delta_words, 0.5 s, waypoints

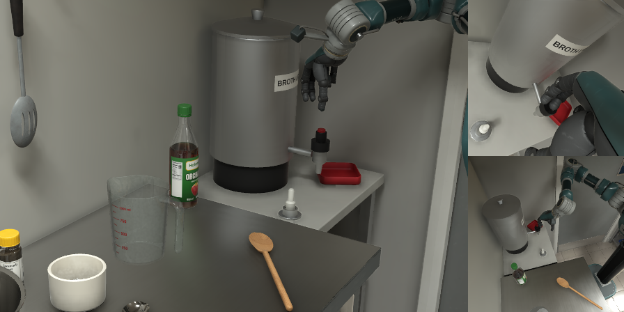R 200 483 1695, 0 100 -1, -27 1 96, 60, tips 15 10 125, 23 84 125, 6 85 125, -10 40 66, -21 39 60. Base. Camera 776, 1 35 94, 100 -3 0

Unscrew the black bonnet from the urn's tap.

R right 34 down 79 away 142 cw 19 open 1t500500500i500500500r500500500l500500500 B500500500
